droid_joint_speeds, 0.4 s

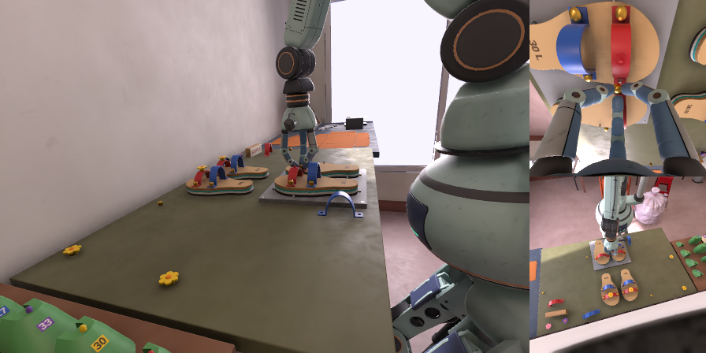R joints 20 18 132 7 23 6, 312 -125 68, -1 -1 -100, 85 -53 0, 12, tips 0 -14 146, 13 7 147, -11 6 145. Torso joints 261. Base. Camera 161 571 254, 33 -90 -29, -94 -32 -8

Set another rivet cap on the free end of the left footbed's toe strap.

[-0.02, 0.02, -0.01, -0.01, -0.01, 0.03, 0.94, 0.000, 0.000, 0.000, 0.000, 0.000, 0.000, 0.000, 0.000, 0.000, 0.000, 0.000, 0.000, 0.000]
